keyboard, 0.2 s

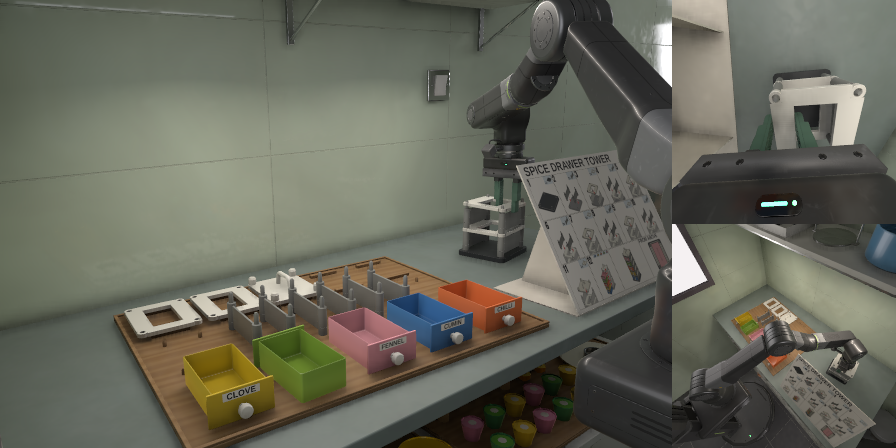R 409 279 1282, 2 100 0, -74 1 68, 29. Base. Camera 410, -1 24 97, 100 3 0

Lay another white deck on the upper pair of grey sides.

> f4 k1 l1 x29
